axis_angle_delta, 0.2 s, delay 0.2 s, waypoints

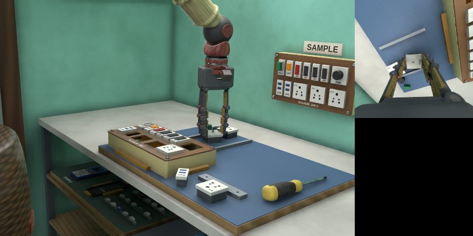R 682 257 60, 0 0 -100, -100 -7 0, 47. Camera 304 -818 380, 24 94 -25, 97 -24 2

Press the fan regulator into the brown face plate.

position: -0.2 -0.2 5.0; rotation: 0.63 -0.78 -0.01 0.1; gripper: 3.8
